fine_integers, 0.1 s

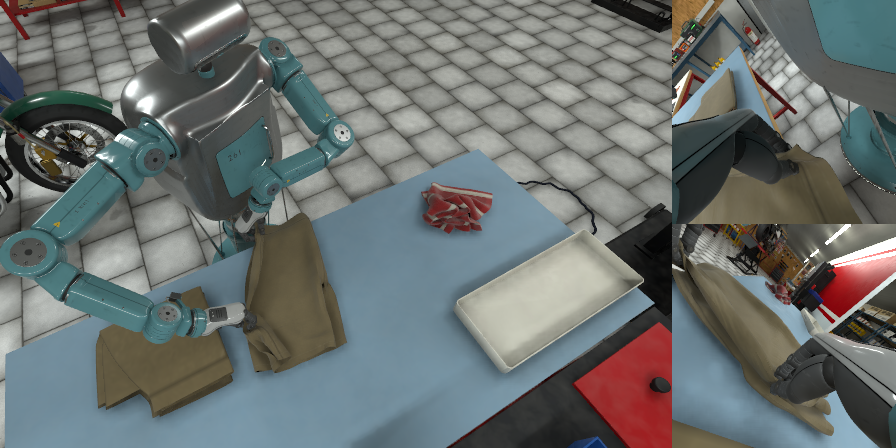R 416 -360 31, 16 20 -97, 60 76 26, 0, tips 16 39 125, 23 51 126, 4 50 125. L 250 -124 29, 8 19 -98, 38 90 21, 0, tips 15 -34 125, 22 -48 125, 5 -49 124. Base. Camera 830 -514 956, -35 48 -81, 83 56 -2
41560,-35956,3126,10013,28673,3735,0,1550,3909,12465,2258,5074,12575,390,5043,12482,25021,-12441,2902,6071,30247,3183,0,1481,-3406,12484,2153,-4792,12488,484,-4873,12381,0,0,0

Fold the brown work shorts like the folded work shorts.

41633,-35902,3229,9876,28725,3556,0,1700,5259,11815,2007,4523,12225,440,5243,12332,24972,-12363,2893,6067,30253,3164,0,1888,-6512,11138,1826,-2854,11471,466,-4216,11993,14,22,0
